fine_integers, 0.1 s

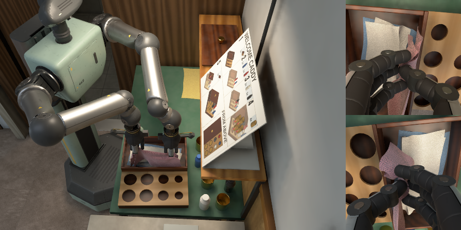R 455 -150 960, -1 2 -100, -44 90 2, 0, tips 0 -4 143, 23 -2 143, 0 12 148, -23 3 144. L 593 -93 951, -2 1 -100, 45 -89 -1, 0, tips 0 4 143, 23 0 142, 0 -12 148, -23 1 144. Base. Camera 908 -696 2065, -28 55 -78, 89 45 0
45507,-15007,95984,7153,-30577,-277,0,0,-417,14251,2303,-166,14270,0,1199,14780,-2303,332,14383,59306,-9261,95143,-30437,-7264,199,0,0,372,14273,2303,20,14244,0,-1172,14765,-2303,65,14367,0,0,0

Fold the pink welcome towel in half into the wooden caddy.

45276,-14633,95392,7194,-30565,-297,0,0,820,13564,2303,-204,14320,0,-238,14240,-2303,94,14300,59095,-8721,94451,-30431,-7283,202,0,0,-879,13578,2303,29,14236,0,259,14221,-2303,236,14209,-3,6,3
